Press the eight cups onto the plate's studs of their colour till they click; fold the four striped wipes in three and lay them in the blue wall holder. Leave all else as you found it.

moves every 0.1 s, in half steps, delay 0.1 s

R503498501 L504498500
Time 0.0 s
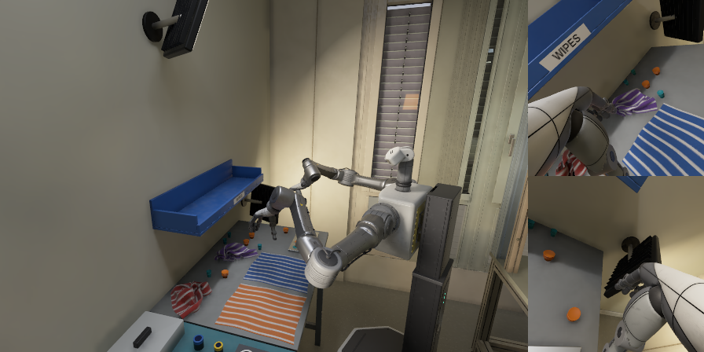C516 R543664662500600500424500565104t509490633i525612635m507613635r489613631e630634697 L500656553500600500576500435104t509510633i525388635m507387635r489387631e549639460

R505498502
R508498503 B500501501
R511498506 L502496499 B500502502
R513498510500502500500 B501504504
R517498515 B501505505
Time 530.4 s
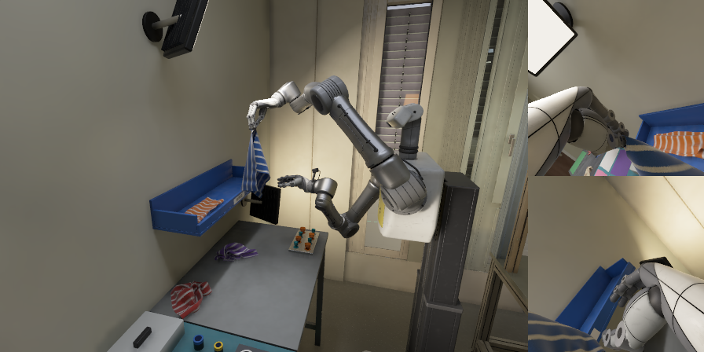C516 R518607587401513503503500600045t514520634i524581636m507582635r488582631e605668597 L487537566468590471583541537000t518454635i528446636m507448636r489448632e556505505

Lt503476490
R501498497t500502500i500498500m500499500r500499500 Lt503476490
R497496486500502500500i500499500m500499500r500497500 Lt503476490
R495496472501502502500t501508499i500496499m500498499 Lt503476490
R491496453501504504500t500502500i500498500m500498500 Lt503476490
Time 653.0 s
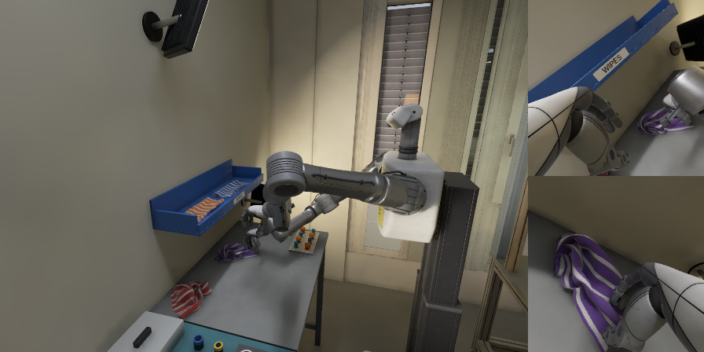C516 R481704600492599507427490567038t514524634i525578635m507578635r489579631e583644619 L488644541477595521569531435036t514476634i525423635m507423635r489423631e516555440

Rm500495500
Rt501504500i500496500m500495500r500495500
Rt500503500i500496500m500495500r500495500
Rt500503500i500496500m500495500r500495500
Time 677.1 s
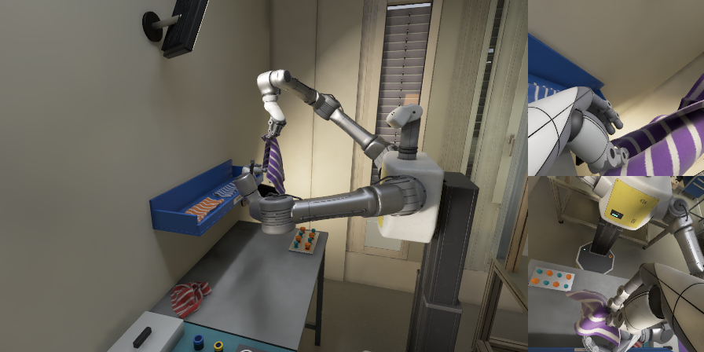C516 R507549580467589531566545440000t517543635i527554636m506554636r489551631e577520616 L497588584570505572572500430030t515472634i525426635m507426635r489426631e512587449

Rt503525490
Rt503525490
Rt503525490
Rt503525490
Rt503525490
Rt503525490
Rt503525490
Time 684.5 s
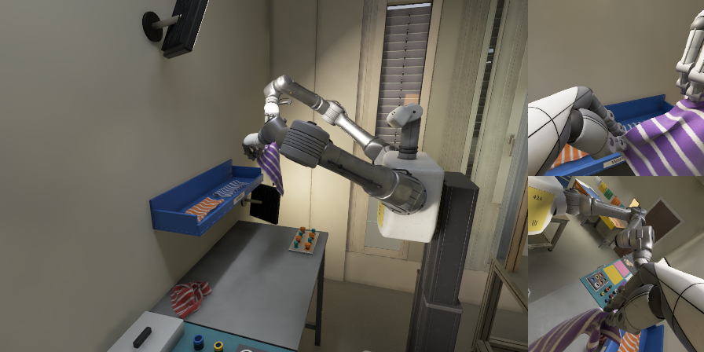C516 R508549589488599490499490401000t517543635i527554636m506554636r489551631e590530641 L490566561505581559591520464000t517459635i524447635m507447636r489449632e528532433

R495510497485518499500t503525490e504526520 L499478484472502518500t503474490
R494512496485518499500t503525490 L501478483472504518500t503474490
R494512496484520497500t503525490 L501478483474504517500t503474490
R496512493484520497500t503525490 L498476482474502517500t503474490
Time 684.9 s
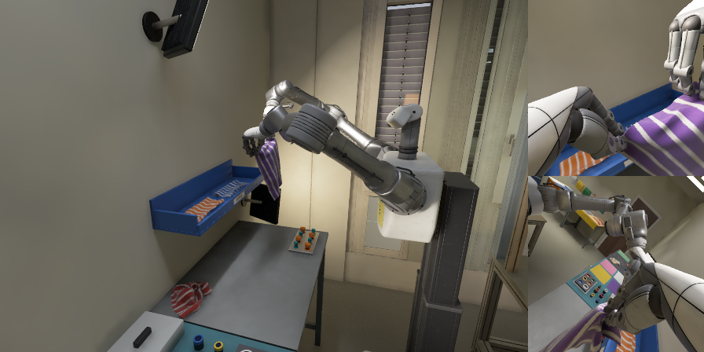C516 R507552588489598482484480403000t517543635i527554636m506554636r489551631e592534645 L489562557496591542588524458000t517459635i524447635m507447637r489449632e533523436

R494512494487520498500t503525490 L498478482474502517500t503474489e516468522
R494512494487518498500t503525490e505522515 L501480485474502517500t503474489
R495510491487516498500t503525490e499528515 L502482487476502516500t503474490
R496508493489514499500t503525490e500524513 L500486487481502513500t503474490
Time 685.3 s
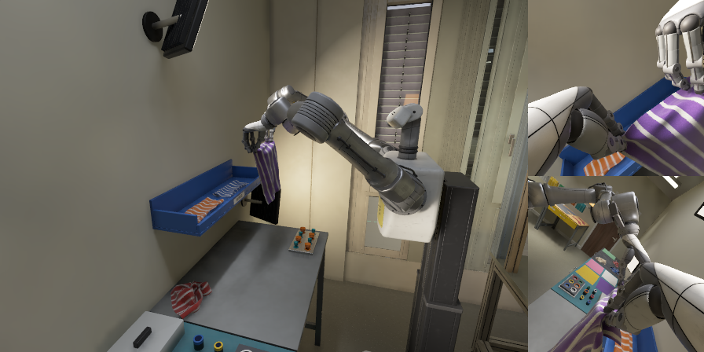C516 R505554587488596474471471409000t517543635i527554636m506554636r489551631e595537649 L488558553485596525584526452000t517459635i524447635m507447636r489449632e537517439

R496506493494510500500t503525490 L499488490486502509500t503474490
R497504492496506499500t503525490 L499494492489502506500t503474490
Rt503525490 L502494493495500504500t503474490
Rt503525490 Lt503474489
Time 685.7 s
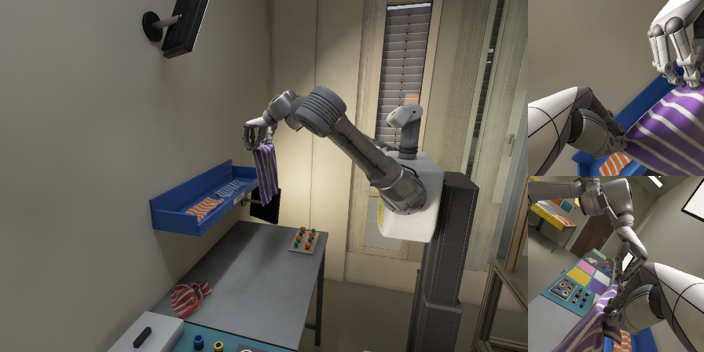C516 R504556585487594469464466413000t517543635i527554636m506554636r489551631e596540651 L487556551479597514581526447000t517458635i524447635m507447637r489449632e538514441

Rt503525490 Lt503474489
Rt503525490 Lt503474489
Rt503525490 Lt503474490
Rt503525490 Lt503474490
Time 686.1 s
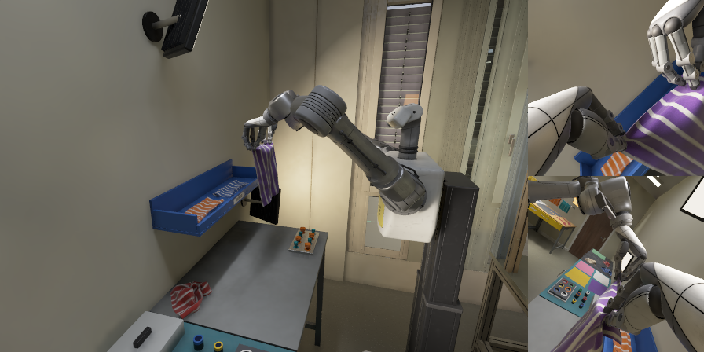C516 R503556585487594469463466413000t517543635i527554636m506554636r489551631e596540651 L487556550478597514581526448000t517458635i524447635m507447636r489449632e539514441

R503498495t503525490 L501500497t503474490
Rt503525490 Lt503474489
Rt503525490 Lt503474489
Rt503525490 Lt503474489
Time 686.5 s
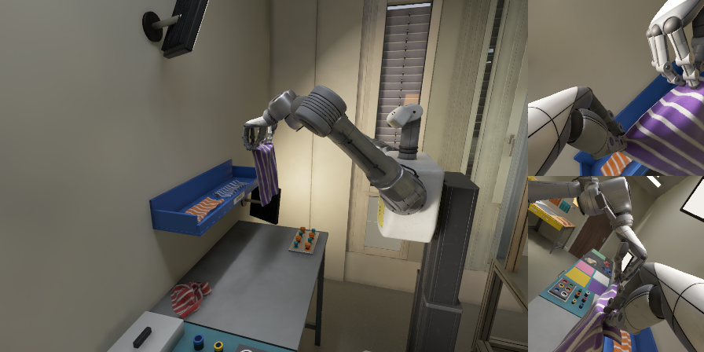C516 R503556585487594469463466413000t517543635i527554636m506554636r489551631e596540651 L487556550478597514581526448000t517458635i524447635m507447637r489449632e538514441

Rt503525490 Lt503474490
Rt503525490 Lt503474490
Rt503525490 Lt503474490
Rt503525490 Lt503474489
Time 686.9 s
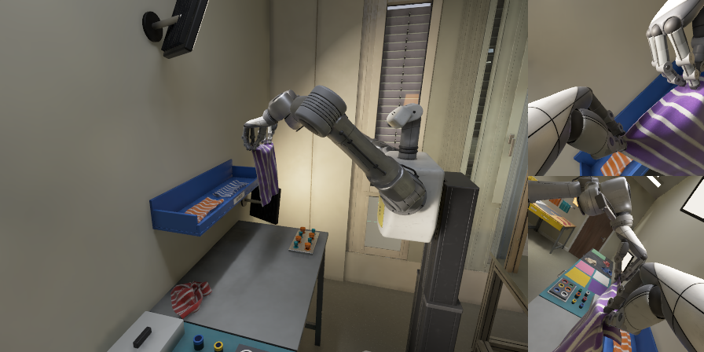C516 R503556585487594469463466413000t517543635i527554636m506554636r489551631e596540651 L487556550478597514581526448000t517458635i524447635m507447637r489449632e538514441

Rt503525490 Lt503474489
Rt503525490 Lt503474489
Rt503525490 L503498497500502500500t503474490
R503498495t503525490 L503496495499508498500t503474490
R504500492499502503500t503525490 L502494493499516496500t503474490
R505500490497504503500t503525490 L501492489498524494500t503474490
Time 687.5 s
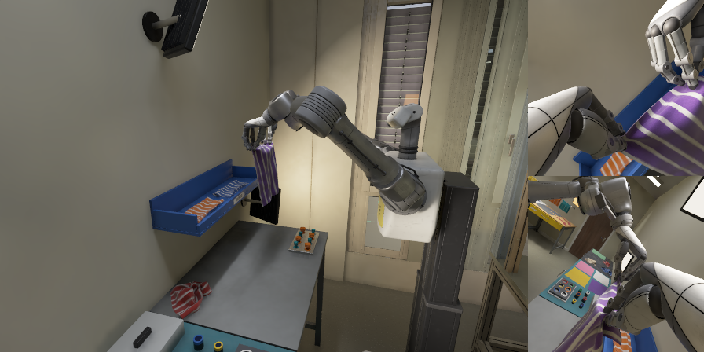C516 R503556585487594469463466413000t517543635i527554636m506554636r489551631e596540651 L487556550479597514580525446000t517458635i524447635m507447637r489449632e538514441

R504502488495504504500t503525490 L501492489496530495500t503474489
R506502487495504504500t503525490 L501490489494534496500t503474489
R506504487495506504500t503525490 L501490489494536496500t503474489
R506504487494506506500t503525490 L501488489494536494500t503474490
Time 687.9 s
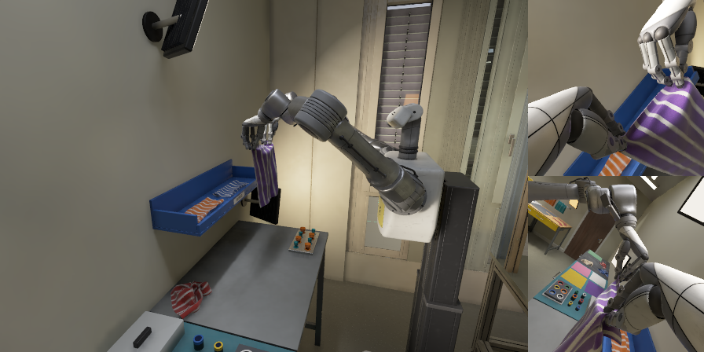C516 R504557583484593466462463415000t517543635i527554636m506554636r489551631e597541652 L487555549485598514568521430000t517458635i524447635m507447637r489449632e538516437

R506504485494506506500t503525490 L499490490494534494500t503474490e487514504
R506504485494506506500t503525490 L499490492494534496500t503475490e484514509
R506506485493506504500t503525490 L501490491494536496500t503475490e481518513
R506506485493506504500t503525490 L501490491492536496500t503475490
